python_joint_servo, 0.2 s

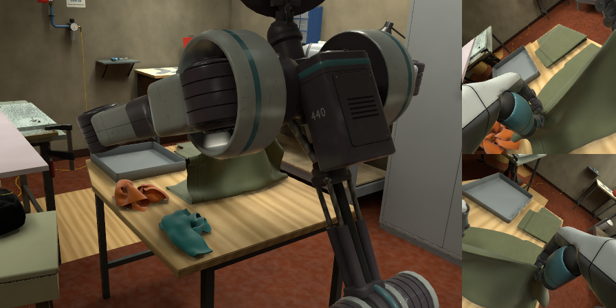R joints 104 69 -73 105 -109 74 -143, 726 -398 970, -21 0 -98, 98 0 -21, 0, tips 21 54 151, 28 71 155, 6 67 153. L joints 98 12 -76 97 46 -96 77, 697 -171 899, -20 0 -98, -98 0 20, 0, tips 22 -53 150, 30 -70 154, 6 -67 152. Torso joints 421. Base. Camera -604 647 1372, 78 -54 -31, -56 -83 3
right.servo_j([1.809, 1.197, -1.272, 1.828, -1.899, 1.291, -2.504])
right.gripper.move(0.000)
right.move_thumb(0.021, 0.054, 0.151)
right.move_index(0.028, 0.071, 0.155)
right.move_middle(0.006, 0.067, 0.153)
left.servo_j([1.713, 0.204, -1.326, 1.688, 0.802, -1.679, 1.336])
left.gripper.move(0.000)
left.move_thumb(0.022, -0.053, 0.150)
left.move_index(0.030, -0.070, 0.154)
left.move_middle(0.006, -0.067, 0.152)
torso.move(0.421)
base.move(0.000, 0.000, 0.000)

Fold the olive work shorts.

right.servo_j([1.816, 1.139, -1.278, 1.735, -1.890, 1.303, -2.545])
right.move_thumb(0.025, 0.077, 0.141)
right.move_index(0.029, 0.049, 0.146)
right.move_middle(0.006, 0.060, 0.149)
left.servo_j([1.721, 0.193, -1.323, 1.621, 0.826, -1.649, 1.297])
left.move_thumb(0.025, -0.074, 0.141)
left.move_index(0.029, -0.051, 0.146)
left.move_middle(0.006, -0.063, 0.150)
